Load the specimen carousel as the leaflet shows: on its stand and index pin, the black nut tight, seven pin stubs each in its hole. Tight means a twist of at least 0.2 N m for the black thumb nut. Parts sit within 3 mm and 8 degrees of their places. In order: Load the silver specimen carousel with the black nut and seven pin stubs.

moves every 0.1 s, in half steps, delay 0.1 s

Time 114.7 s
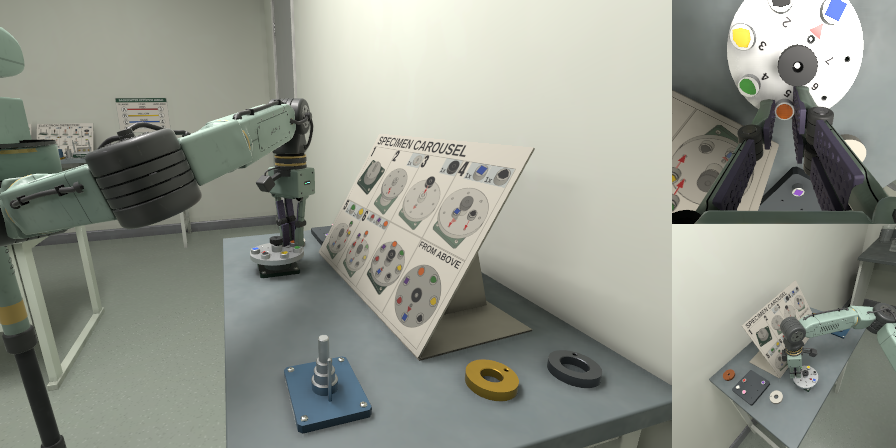C517 R479561437500600500421500561016e448515354

hold
hold
hold
R500494500
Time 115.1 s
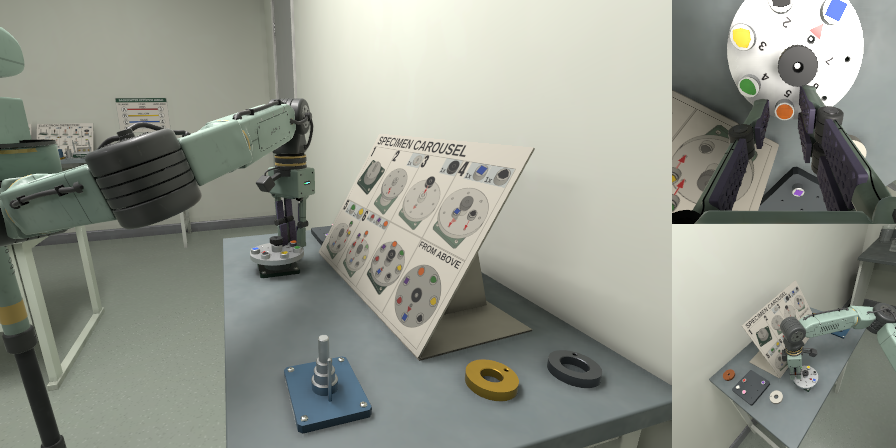C517 R479561437500600500421500561027e448515354

R500476500
R501460508500502500500
R506450528500504500500
R516456553500508500500
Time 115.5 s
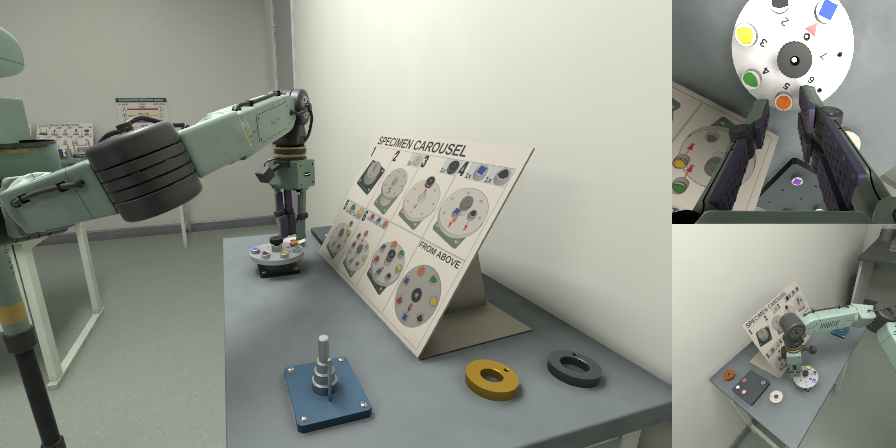C517 R479555438500600500421500562027e448513355

R529472580500512500500e529472580
R545492597500516500500e533478596
R561502602500518500500
R564514592500516498500
